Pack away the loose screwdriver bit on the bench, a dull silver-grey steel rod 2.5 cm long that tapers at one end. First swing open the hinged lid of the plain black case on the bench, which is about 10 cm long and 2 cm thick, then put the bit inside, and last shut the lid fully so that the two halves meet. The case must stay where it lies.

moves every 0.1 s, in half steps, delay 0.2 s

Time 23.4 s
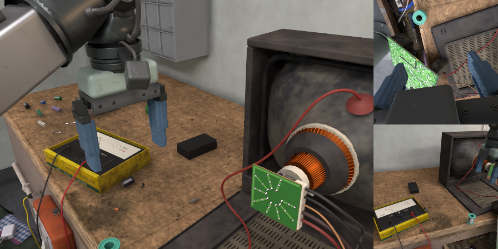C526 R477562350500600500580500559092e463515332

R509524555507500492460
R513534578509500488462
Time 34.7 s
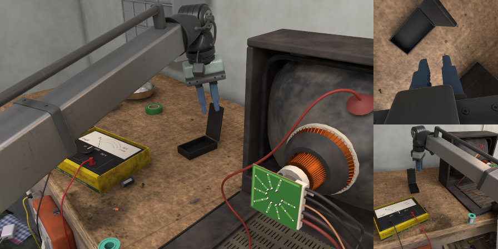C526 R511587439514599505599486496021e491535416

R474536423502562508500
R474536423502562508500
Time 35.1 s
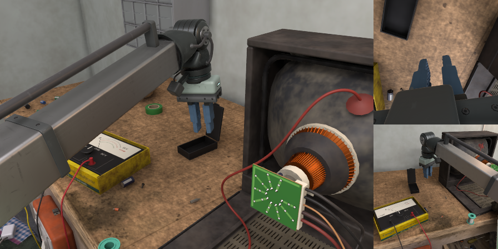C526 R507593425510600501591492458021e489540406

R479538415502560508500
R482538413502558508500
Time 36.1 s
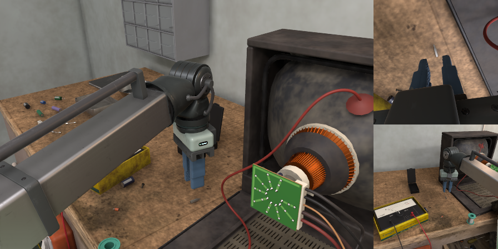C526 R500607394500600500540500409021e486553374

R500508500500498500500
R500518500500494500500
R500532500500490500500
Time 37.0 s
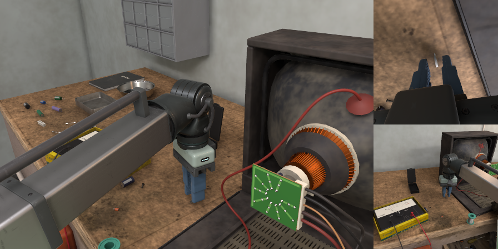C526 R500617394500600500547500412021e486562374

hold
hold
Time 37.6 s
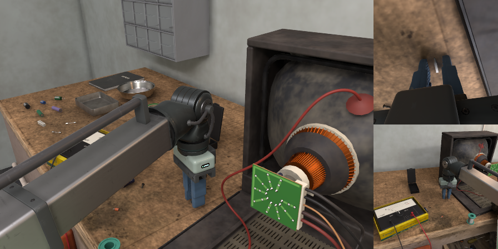C526 R500619394500600500548500412021e486564374

hold
hold
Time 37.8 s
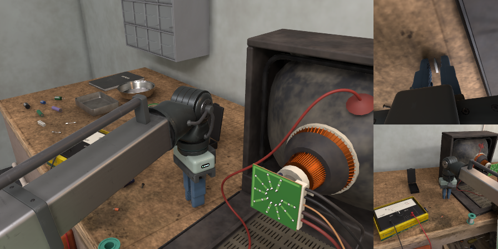C526 R500619394500600500548500412008e486564374

hold
R500500500500500500497
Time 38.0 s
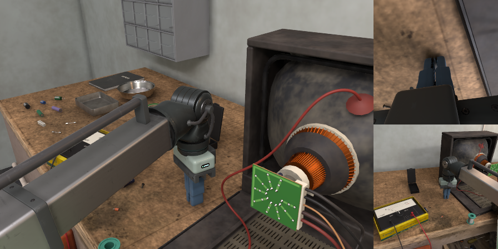C526 R500619394500600500548500412006e486564374

hold
hold
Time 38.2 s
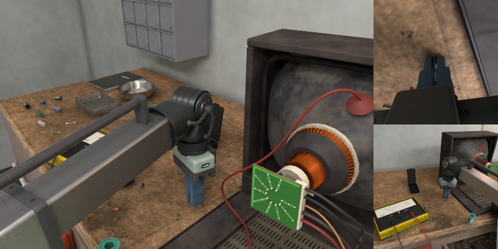C526 R500619394500600500548500412006e486564374

R501490502500498500500
R502476503500492500500
R500452507500484500500
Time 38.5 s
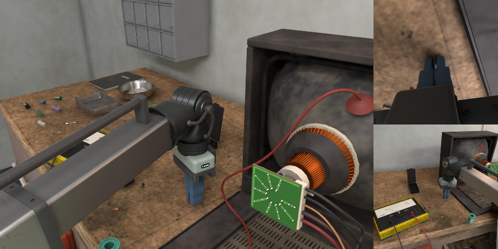C526 R500619394500600500548500412006e486564374

R499434514500474500500
R500434532500458500500
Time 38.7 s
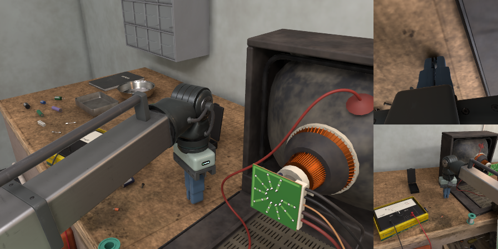C526 R501617394500600500550500413006e486562374

R503452549498444501500
R501472562500436500500
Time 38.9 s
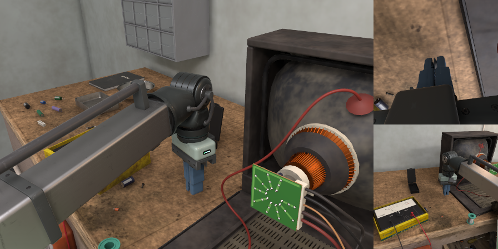C526 R500610396500600500557500418006e486556375

R501486566500436500500
R500496569500436500500
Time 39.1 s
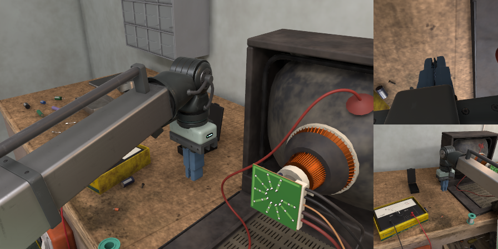C526 R501604402500600500576500434006e487550383

R503500570500438500500
R501498573500436500500
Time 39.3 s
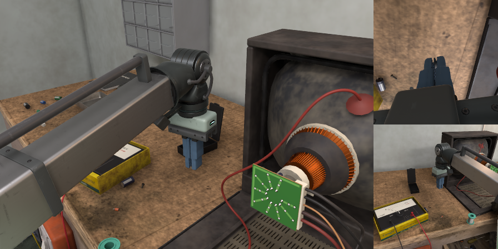C526 R501603407500600500586500449006e487550387

R501498573500436500500
R501498573500436500500
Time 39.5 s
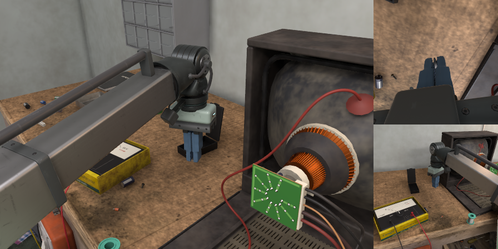C526 R501603415500600500595500470006e487550394

R502498575500438500500
R501498578500436500500
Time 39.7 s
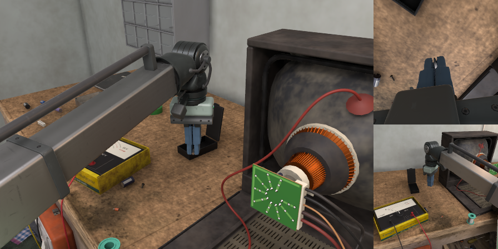C526 R501603422500600500600500492006e488549402

R501502578502436499500
R502512572502444499500
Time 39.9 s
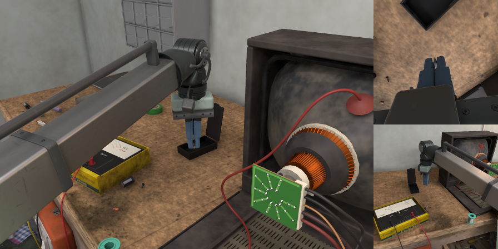C526 R501603430500600499599500514006e488549409

R500524569500452500500
R501526550500466500500
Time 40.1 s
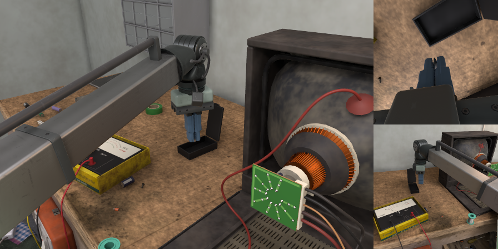C526 R501603438500600500593500537006e488549417

R499522531500480500500
R502510511
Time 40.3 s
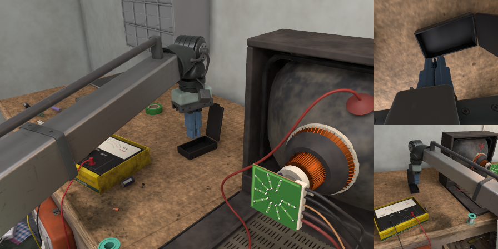C526 R501605445500600500585500552006e488551424

R500504504
hold
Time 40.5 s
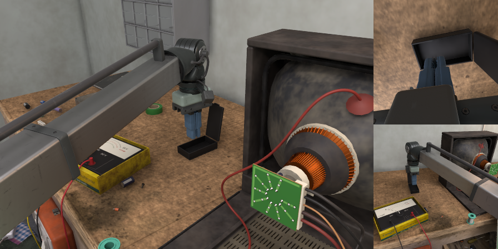C526 R501607448500600500580500559006e489553427

hold
R500506500
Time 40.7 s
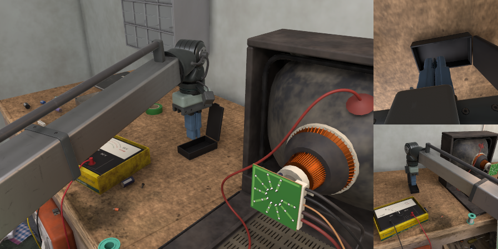C526 R501608449500600500580500560006e489554428

R502514499
R502528499
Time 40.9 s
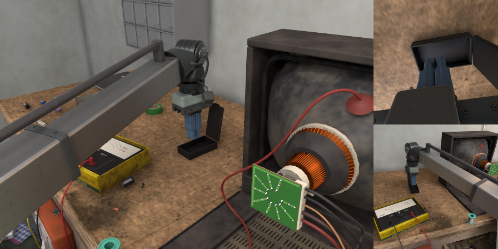C526 R501608449500600500580500560006e488553428

R503536498
R502538499
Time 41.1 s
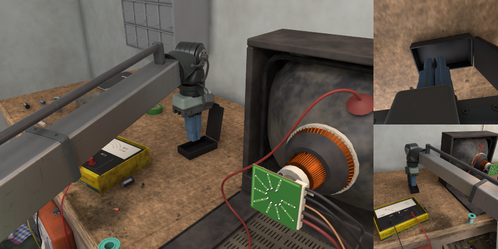C526 R501610449500600500580500560006e489555428

R502532499
R500524500
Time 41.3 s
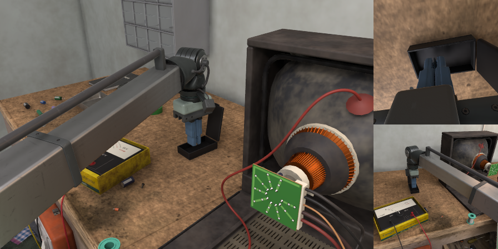C526 R501614449500600500580500560006e489558428

R500516500500500500516
R500508500
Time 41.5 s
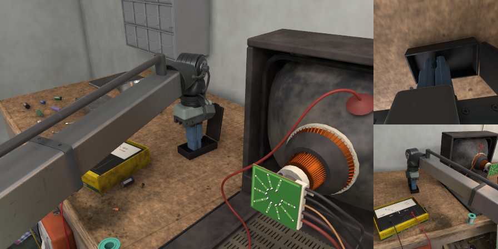C526 R501617449500600500580500560006e489561427

hold
hold
